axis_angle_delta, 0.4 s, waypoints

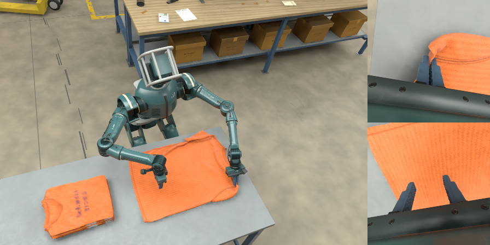R 504 -254 935, 0 0 -100, -99 16 0, 55. L 701 182 830, 46 -10 -88, -29 -96 -4, 3. Base. Camera 1178 -677 2407, -50 41 -76, 54 84 9

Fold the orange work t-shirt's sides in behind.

right position: 4.9 -6.7 -2.5; rotation: -0.33 -0.79 -0.52 1.7
left position: 0.0 0.0 0.0; rotation: 0.69 -0.09 0.71 0.1; gripper: 0.0
base: 0.0 0.0 0.0
